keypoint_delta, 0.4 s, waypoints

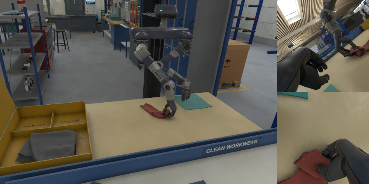R 247 785 1354, -47 87 14, 84 49 -25, 10, tips 16 38 122, 21 62 125, 4 63 124, -13 61 122, -28 63 109. L 401 738 1515, -15 67 -73, 14 74 65, 12, tips 15 -33 124, 21 -60 125, 4 -60 125, -13 -61 122, -28 -63 109. Base. Camera 809, 2 41 91, 100 -4 0

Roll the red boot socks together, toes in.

R498498500499500501507503498t498496501i500499500m500500501r500498500l500498500 L500500500499497497500503503t500500500i500500500m500500499r500501500l501500499 B500500500
